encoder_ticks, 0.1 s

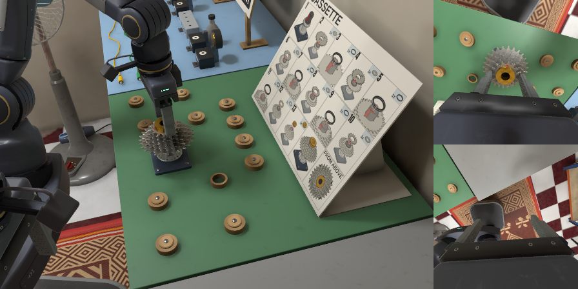R joints -2 0 2 90 -20 92 4, 373 -297 246, 0 0 -100, 0 -100 0, 110. L joints 12 16 29 105 -29 69 -123, 412 190 107, 1 0 -100, -47 88 -1, 59. Torso joints 408. Base. Camera 634 -540 665, -12 76 -64, 99 10 -7
2023,2048,2070,3067,1821,3093,2091,110,2183,2232,2375,3243,1716,2830,646,59,408,0,0,2048

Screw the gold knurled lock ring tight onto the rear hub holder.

2023,2048,2070,3067,1821,3093,2090,110,2181,2215,2382,3225,1731,2862,634,59,408,0,0,2048
